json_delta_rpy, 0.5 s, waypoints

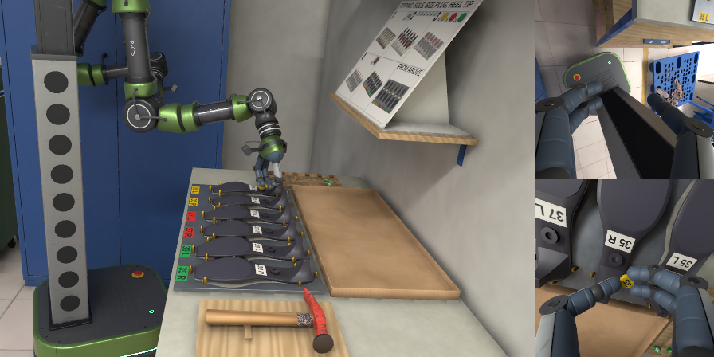R 402 -482 858, 1 0 -100, -5 100 0, 7, tips 0 -12 129, 12 11 130, -12 13 131. L 197 26 932, -3 -42 -91, -43 -81 39, 58, tips 0 39 146, 12 -37 147, -12 -37 147. Base. Camera -158 -1576 1321, 43 84 -33, 90 -42 9

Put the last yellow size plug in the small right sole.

{"right": {"position": {"x": -14.4, "y": -15.3, "z": -23.4}, "rotation": {"roll": -0.1, "pitch": 0.2, "yaw": -3.1}, "grip": 0.00, "thumb": {"thumb_x": 0.0, "thumb_y": 3.2, "thumb_z": -2.1}, "index": {"index_x": 0.0, "index_y": -1.2, "index_z": -0.7}, "middle": {"middle_x": 0.0, "middle_y": -3.8, "middle_z": -1.9}}, "left": {"thumb": {"thumb_x": 0.0, "thumb_y": -0.1, "thumb_z": 0.0}, "index": {"index_x": 0.0, "index_y": -0.6, "index_z": 0.0}, "middle": {"middle_x": 0.0, "middle_y": 0.4, "middle_z": 0.0}}, "base": {"forward": 0.1, "left": 0.1, "turn_left": 0.0}}
